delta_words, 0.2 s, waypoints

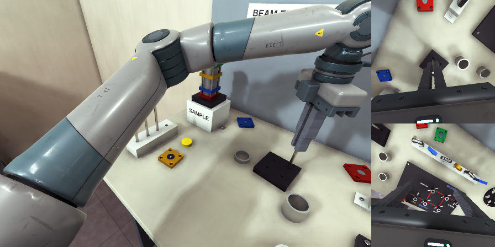R 464 157 53, 0 100 0, 92 0 -39, 128. L 277 291 331, 0 100 0, -2 0 -100, 7. Base. Head 23 35. Camera 397, 0 57 82, 100 0 0

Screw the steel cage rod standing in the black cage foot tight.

R right 1 down 1 away 1 tipaway 0 L ccw 41 open 10 B500500500
